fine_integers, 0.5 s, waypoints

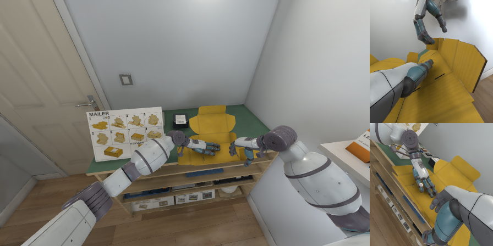R 498 -381 961, -8 -3 -100, 94 32 -8, 66, tips 21 15 153, 30 101 154, 6 101 154. L 639 -218 839, 2 -24 -97, -2 97 -24, 35, tips 73 -128 92, 37 -177 121, 6 -189 126. Base. Camera 148 -14 1530, 77 -14 -62, -18 -98 0
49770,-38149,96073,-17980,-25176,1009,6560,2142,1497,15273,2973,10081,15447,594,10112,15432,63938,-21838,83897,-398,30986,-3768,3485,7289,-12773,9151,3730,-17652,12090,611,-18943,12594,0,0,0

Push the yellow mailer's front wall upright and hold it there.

55459,-38535,91922,-17706,-25272,1084,6604,2157,1477,15272,2969,10013,15447,598,10098,15428,63798,-21563,82681,-365,31231,-2720,1985,7288,-12726,9140,3724,-17754,11908,735,-17051,14345,-1,7,0
